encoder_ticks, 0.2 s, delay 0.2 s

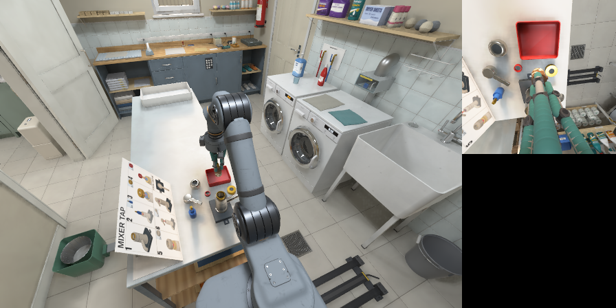R joints 2 -1 35 94 -16 59 -54, 612 -15 1032, 0 1 -100, 60 -80 -1, 20. Torso joints 857. Base. Camera 16 140 1696, 68 -26 -69, -35 -94 0
2075,2038,2451,3118,1871,2724,1428,20,857,0,0,2048

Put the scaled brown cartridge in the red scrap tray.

2091,2033,2627,2910,1861,2751,1362,13,857,0,0,2048
